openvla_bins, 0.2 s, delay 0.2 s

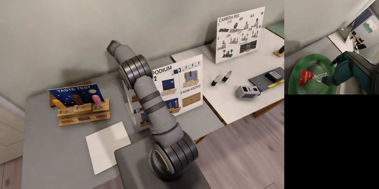R -39 -160 860, 0 57 82, 92 -33 22, 24, tips 13 14 105, 12 65 105, 5 36 62. Base. Head -23 55. Camera 721, 0 -57 -82

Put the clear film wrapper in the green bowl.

135 133 107 128 128 128 77 128 128 128 128 128 128 128 128 128 128 128 128 128 128
